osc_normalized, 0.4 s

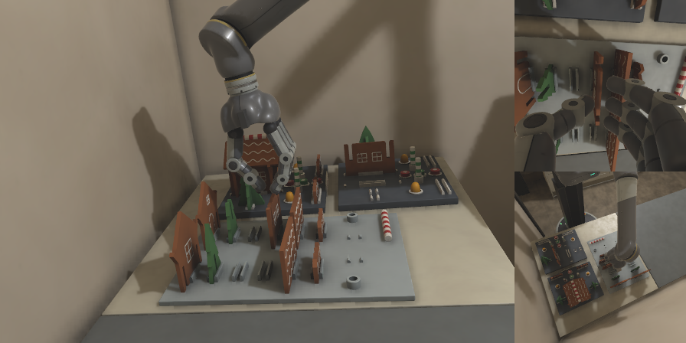R 714 -72 130, -13 1 -99, -98 12 13, 13, tips 0 -20 176, 30 17 178, 0 17 178, -30 16 178. Base. Camera 650 856 446, 9 -95 -30, -99 -5 -13

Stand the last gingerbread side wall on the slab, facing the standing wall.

[0.000, 0.001, -0.048, -0.008, -0.006, -0.004, 0.83, 0.000, 0.000, 0.000, 0.000, 0.000, 0.000, 0.000, 0.000, 0.000, 0.000, 0.000, 0.000, 0.000, 0.000, 0.000]
